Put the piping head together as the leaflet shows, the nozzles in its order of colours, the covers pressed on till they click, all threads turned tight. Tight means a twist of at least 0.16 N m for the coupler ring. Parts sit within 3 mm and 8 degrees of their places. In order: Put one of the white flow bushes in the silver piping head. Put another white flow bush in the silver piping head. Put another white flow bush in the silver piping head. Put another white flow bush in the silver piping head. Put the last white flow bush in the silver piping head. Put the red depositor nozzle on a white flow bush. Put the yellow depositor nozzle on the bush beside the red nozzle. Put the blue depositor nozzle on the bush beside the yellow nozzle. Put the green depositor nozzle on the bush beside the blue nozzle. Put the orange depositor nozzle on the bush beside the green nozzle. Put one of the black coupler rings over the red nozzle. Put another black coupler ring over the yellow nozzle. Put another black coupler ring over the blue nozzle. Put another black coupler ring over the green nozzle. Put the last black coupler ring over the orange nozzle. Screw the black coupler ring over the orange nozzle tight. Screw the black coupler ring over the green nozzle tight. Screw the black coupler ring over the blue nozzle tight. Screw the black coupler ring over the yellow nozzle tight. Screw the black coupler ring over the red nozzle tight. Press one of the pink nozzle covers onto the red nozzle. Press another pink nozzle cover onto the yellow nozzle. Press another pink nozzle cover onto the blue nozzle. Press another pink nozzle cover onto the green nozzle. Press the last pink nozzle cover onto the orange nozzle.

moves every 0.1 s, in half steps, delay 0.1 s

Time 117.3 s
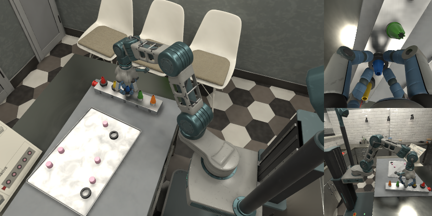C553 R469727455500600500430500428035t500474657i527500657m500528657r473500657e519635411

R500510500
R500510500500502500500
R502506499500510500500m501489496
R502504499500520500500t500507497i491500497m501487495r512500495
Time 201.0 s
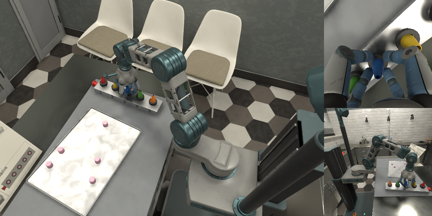C553 R468729455500600500546500589034t500473657i527500657m500526657r474500657e513637405

R500500500500612500500
R500500500500610500500
R500500500500604500500
R500500500502590499500
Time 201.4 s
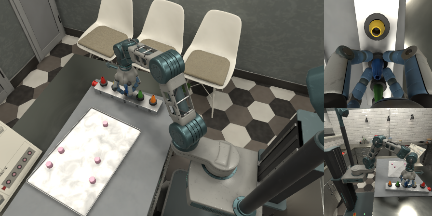C553 R468729455500600499597500526034t500473657i527500657m500526657r473500657e512638404

R500500500502554499500
R500500500500520500500
hold
hold
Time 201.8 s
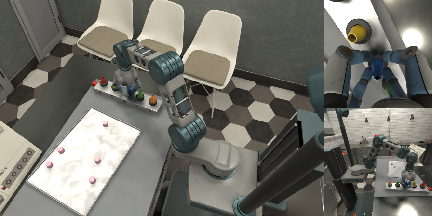C553 R468729455500600500600500492034t500473657i527500657m500526657r473500657e511639403

R500490500500478500500t500502499i496501498m501495498r505501498
R500480500500454500500t500501500i499500500m500498500r502500500
R500482500500426500500t500498500i502500500m500502500r498500500
R500494500500404500500t500490501i511500501m500512501r488500501
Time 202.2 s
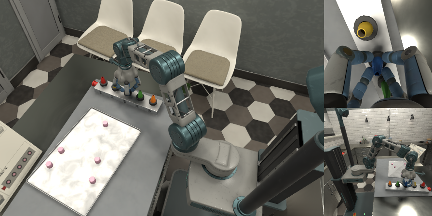C553 R468727455500600500600500508030t500474656i524500656m500523656r476500656e512638403

R500500500500394500500i511500501m500512501r488500501
R500500500500390500500t500493501
R500500500500390500500
R500500500500392500500
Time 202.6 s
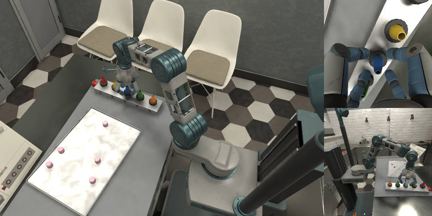C553 R468726455500600500557500582052t500465657i535500657m500535657r464500658e513637404

R500500500500392500500
R500500500498390501500
R500500500498390501500
R500500500500392500500
